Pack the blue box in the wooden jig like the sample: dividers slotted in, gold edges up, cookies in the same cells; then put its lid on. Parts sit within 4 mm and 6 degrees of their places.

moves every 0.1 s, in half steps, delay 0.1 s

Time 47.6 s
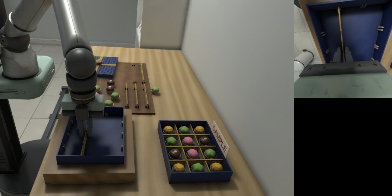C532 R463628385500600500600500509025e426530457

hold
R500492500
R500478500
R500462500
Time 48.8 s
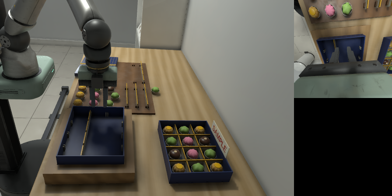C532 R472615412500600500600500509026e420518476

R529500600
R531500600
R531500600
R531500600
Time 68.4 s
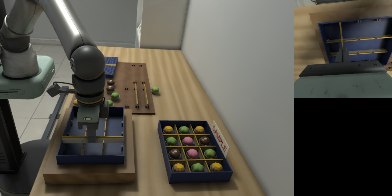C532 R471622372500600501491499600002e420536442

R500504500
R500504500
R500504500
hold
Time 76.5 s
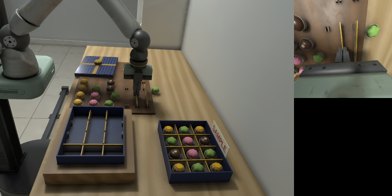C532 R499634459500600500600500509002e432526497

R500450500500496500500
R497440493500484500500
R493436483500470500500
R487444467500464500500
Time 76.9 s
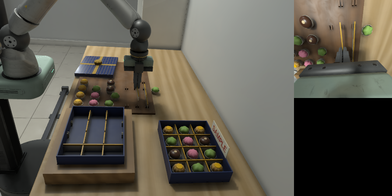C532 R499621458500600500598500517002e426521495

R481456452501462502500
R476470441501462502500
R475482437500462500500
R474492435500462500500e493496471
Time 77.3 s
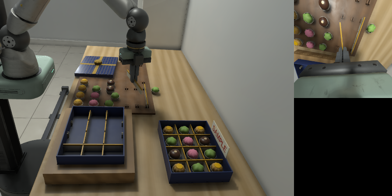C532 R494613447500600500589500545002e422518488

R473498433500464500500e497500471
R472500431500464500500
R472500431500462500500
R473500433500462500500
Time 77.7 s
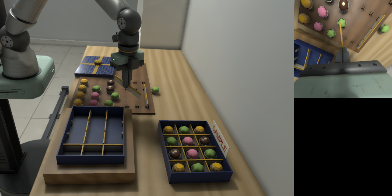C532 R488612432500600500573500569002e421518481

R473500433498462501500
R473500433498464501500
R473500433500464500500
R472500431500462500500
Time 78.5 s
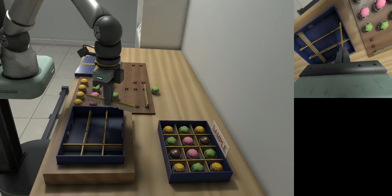C532 R476612402500600500523500597002e418521463

R474504435500462500500
R476508441498466501500
R481516452500472500500
R489516472500482500500
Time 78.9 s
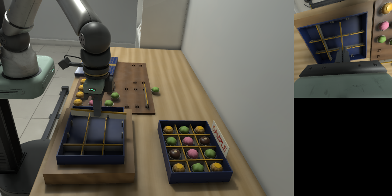C532 R471614389500600500496500600002e417524454

R496516491
R501512502
R500508500
hold
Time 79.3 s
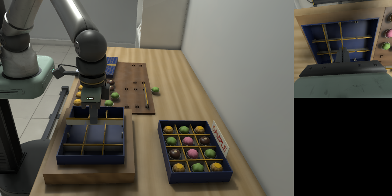C532 R470617387500600500491500600002e418525453

hold
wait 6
R501504497
R501510493
R502518495
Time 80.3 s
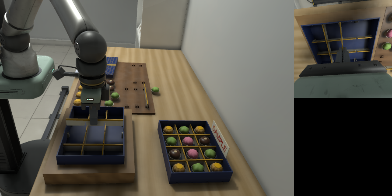C532 R470618386500600500491500600002e418526452

R499520498
R500518500
R500512500
R500508500
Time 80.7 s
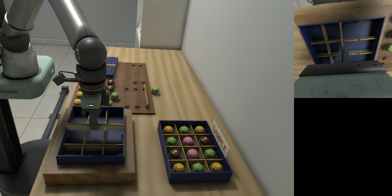C532 R470621386500600500491500600002e419527452

R500506500
R500506500
hold
hold
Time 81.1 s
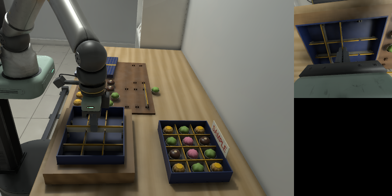C532 R470623386500600500491500600002e419528451

hold
R500502500
R500504500
R500506500
R500506500
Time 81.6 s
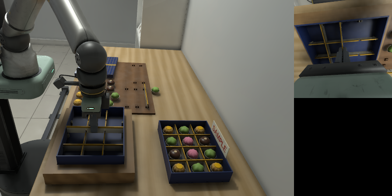C532 R470623386500600500491500600002e419528451

R500510500
R500516500
R500518500
R500516500
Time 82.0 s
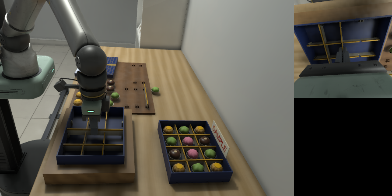C532 R470627386500600500491500600002e420529450

R500510500
R500506500
hold
hold
R500502500500500500524
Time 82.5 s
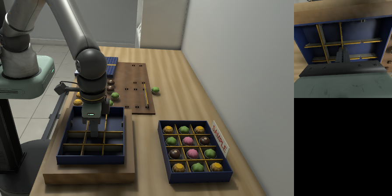C532 R470628386500600500491500600002e420529450

hold
hold
hold
R500492500
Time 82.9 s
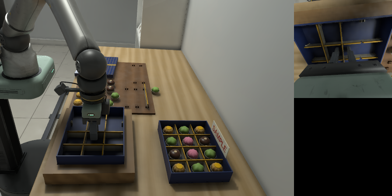C532 R470628386500600500491500600026e420529450

R500480500
R500462500
R500448500
R508450514500508500500
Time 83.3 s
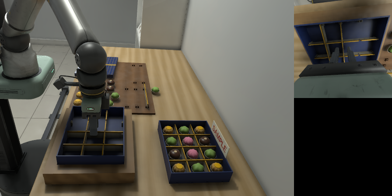C532 R470622386500600500491500600026e419528451

R520462539500524500500
R532478558500536500500
R534490564500538500500
R532498565501538502500
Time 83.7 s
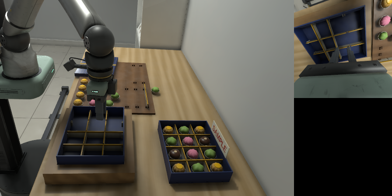C532 R476615397500600499514500599026e419523460

R535500566503538501500
R536500568502536499500
R536500568500536500500
R535500566500538500500
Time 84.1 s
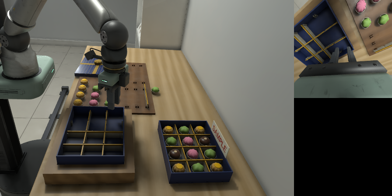C532 R483615410500600500538500592026e422522466

R535500566500538500500
R535500566500538500500
R536500568500538500500
R535500566500536500500
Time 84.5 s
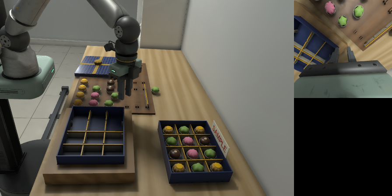C532 R492615426500600500567500575026e425522477

R533500566500536500500e515506543
R535502566500538500500
R536502568500538500500
R535502566500538500500
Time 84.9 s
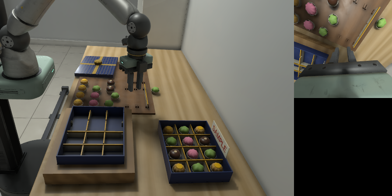C532 R499615441500600500585500553026e428523486

R535506566500538500500
R534516564500538500500
R533524562502536499500
R527534552502534499500
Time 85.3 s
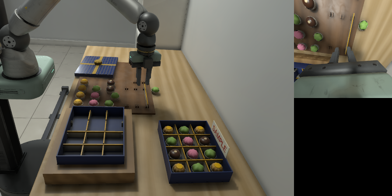C532 R507618455500600500597500526026e432526494

R518546534500532500500
R509544518500524500500
R503530507
R500516500499502498500
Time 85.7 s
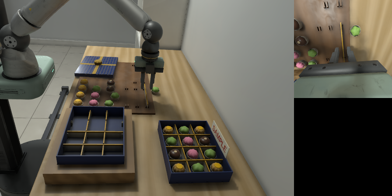C532 R509627460500600500600500509026e436530497

hold
R500502500500500500500
hold
hold
R500510500
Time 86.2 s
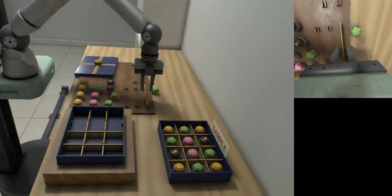C532 R509628460500600500600500509026e436531498

R498522501
R498526501
R500524500
R500520500
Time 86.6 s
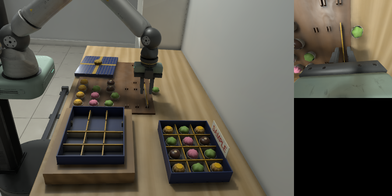C532 R509633460500600500600500509026e438532497

R500514500500498500500
hold
hold
hold
R501500502500500500474
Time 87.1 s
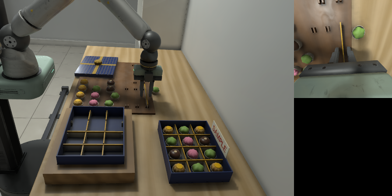C532 R509634460500600500600500510026e438533497

hold
hold
hold
R500494500
R500486500
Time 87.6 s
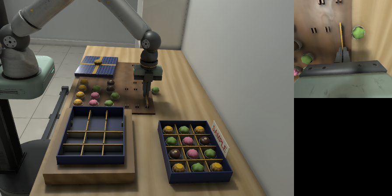C532 R509634460500600500600500510002e438533497

R500472500
R500458500
R499446496500492500500
R494438490500476500500
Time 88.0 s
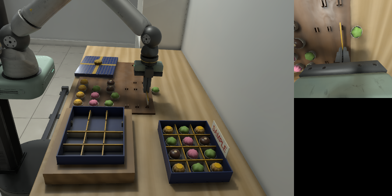C532 R509629461500600500600500510002e436531497

R485442480500466500500
R478450468500464500500
R472462457501462502500
R467474451501462502500
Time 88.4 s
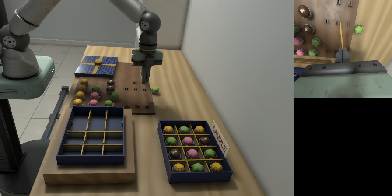C532 R506615455500600500594500535002e429524492

R463486446500464500500
R463494446500464500500
R463498446500462500500
R462498444498462501500
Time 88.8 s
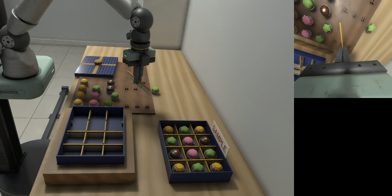C532 R498612443500600500580500560002e425520486

R461498445500464500500
R462500444500464500500
R462500444500462500500
R463500446500462500500
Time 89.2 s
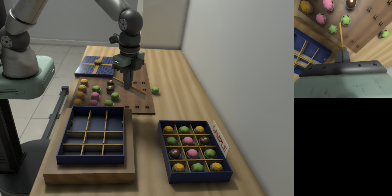C532 R489612431500600500559500581002e421518479

R462500444500464500500
R462500444498464501500
R462500444498462501500
R463502446500462500500
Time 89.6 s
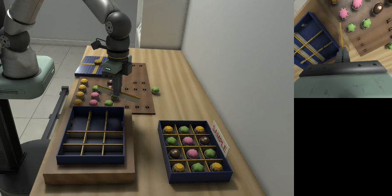C532 R482612420500600500537500593002e418518474

R462502444500462500500
R462504444500462500500
R465506450500466500500
R469512454500468500500
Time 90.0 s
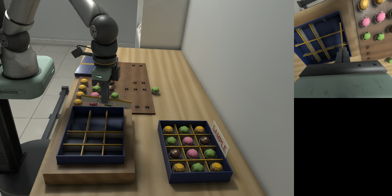C532 R473612408500600500509500600002e415518467

R478516468500476500500
R490516485
R497514497498498501500
R500510500
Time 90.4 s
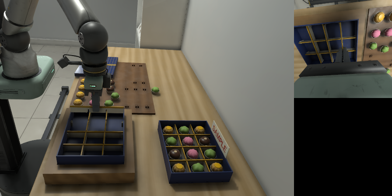C532 R469616401500600500492500600002e414519462

R500506500500500500500
hold
hold
hold
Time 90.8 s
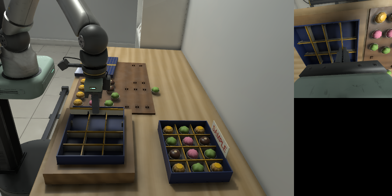C532 R468617401500600500491500600002e414519462

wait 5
R500506496500502500500
R501510493500504500500
R500516494500500500500
R499520498500496500500e510508498
R500518500e511506500
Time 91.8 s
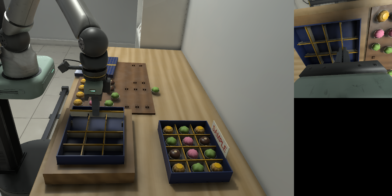C532 R469619399500600500492500600002e415520461

R501514502500498500500
R500508500
R500506500
R500504500
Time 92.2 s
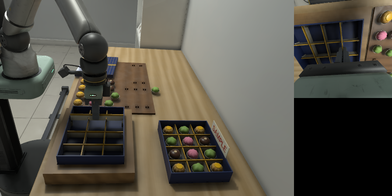C532 R469622400500600500490500600002e417521460

R500504500
hold
hold
hold
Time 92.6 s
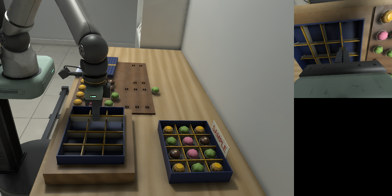C532 R469623400500600500491500600002e417521460

R500500500500502500500
R500500500500504500500
hold
R500500500500498500500
hold
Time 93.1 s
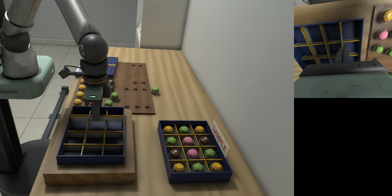C532 R469623400500600500492500600002e417521460

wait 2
R500502500
hold
R500504500
R498506501
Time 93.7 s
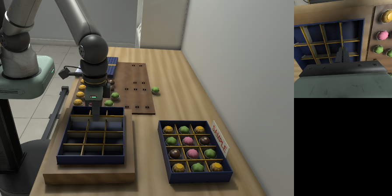C532 R469623400500600500491500600002e417521460

R498512501
R500516500
R502518499
R500516500
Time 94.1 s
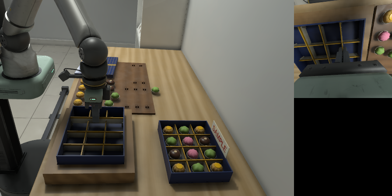C532 R469626400500600500491500600002e418522460

R500510500
R500506500
hold
hold
R500502500500500500524
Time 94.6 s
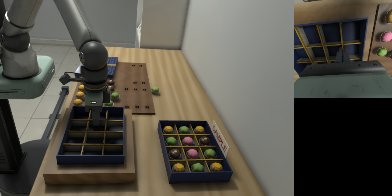C532 R469628400500600500491500600002e418523459

hold
hold
hold
R500492500
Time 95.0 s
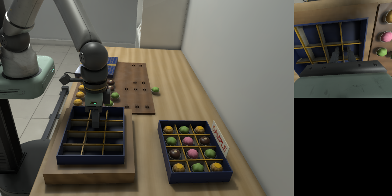C532 R469628400500600500491500600026e419523459

R500480500
R500464500
R500448500
R490448513500508500500
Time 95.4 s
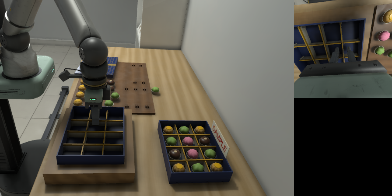C532 R469622400500600500491500600026e416520461

R474462536500522500500
R462478556500532500500
R457490565500536500500
R457498565503538501500
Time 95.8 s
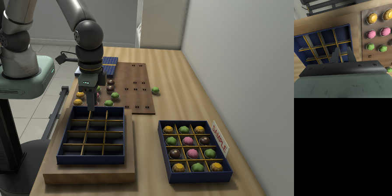C532 R462615409500600499509501600026e408512470

R457500565503536501500
R455504565500536500500
R455510565500536500500
R460520561501536502500
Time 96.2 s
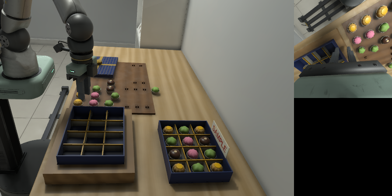C532 R453616423501600500537500593026e399506479

R461534554501536502500
R470544542500532500500
R484546524500526500500
R493534509500518500500
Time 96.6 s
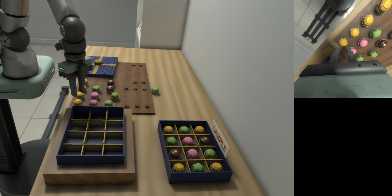C532 R445624434500600500559500580026e397505482

hold
R500502500
hold
hold
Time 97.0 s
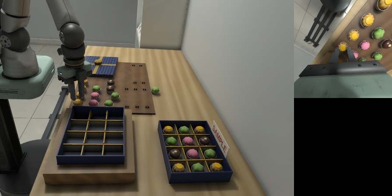C532 R445627434500600500564500577026e398506481

hold
R500518500500500500519
R500534500
R500534500
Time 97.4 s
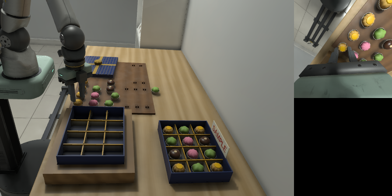C532 R445629434500600500564500577043e400506481

R500522500
R499512503
hold
R500500500
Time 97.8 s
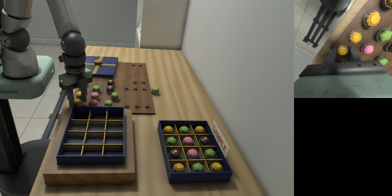C532 R445634434500600500564500577045e403508479

hold
R500500500500500500497
hold
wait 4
R500500500500500500497
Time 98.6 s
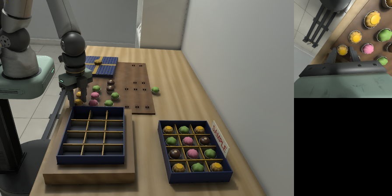C532 R445634434500600500564500577042e403508479

hold
R500500500500500500497
hold
R500500500500500500497
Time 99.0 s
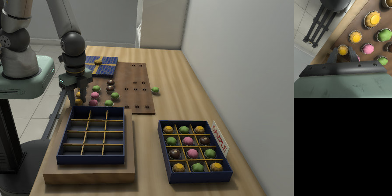C532 R445634434500600500564500577036e403508479

hold
R500498500
R500488500
R500474500500500500497
R500458500
R501444497
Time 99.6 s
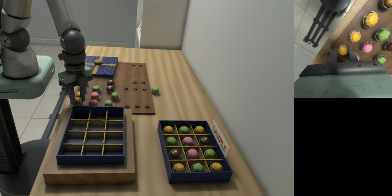C532 R445630435500600500564500577033e399506481

R504432479
R510432455
R514452428503500501497
R517472407
